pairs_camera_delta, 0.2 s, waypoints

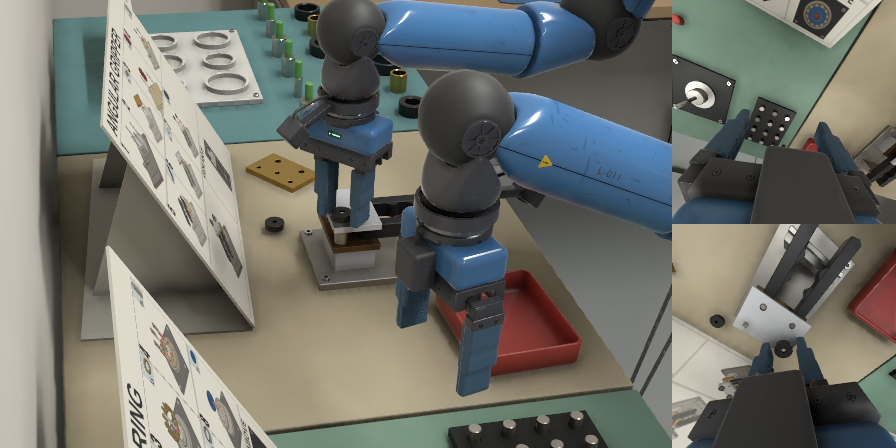R 8 -19 1318, -4 85 53, 84 31 -44, 35. L 94 107 992, -4 85 53, -45 -49 75, 94. Base. Camera 770, 4 -85 -52

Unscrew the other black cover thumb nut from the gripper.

R: position x=-1 y=+3 z=+2 rotation rx=-0.5 ry=+0.0 rz=+0.1 grip=-35 | L: position x=+0 y=+0 z=+0 | base forward=+0 left=+0 turn_left=+0.0
